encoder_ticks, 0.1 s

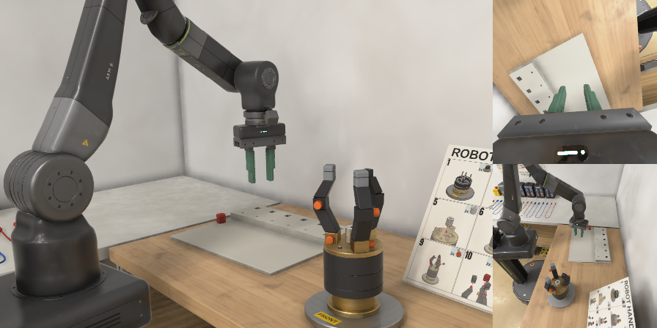R joints 2 33 88 0 59 -67, 532 -82 193, 0 0 -100, -90 43 0, 34. Torso joints 529. Base. Camera -393 -896 466, 72 67 -19, 67 -74 -4
2071,2423,3053,2050,2716,1290,34,529,0,0,2048

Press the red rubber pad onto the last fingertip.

2004,2466,3029,2055,2696,1327,34,529,0,0,2048
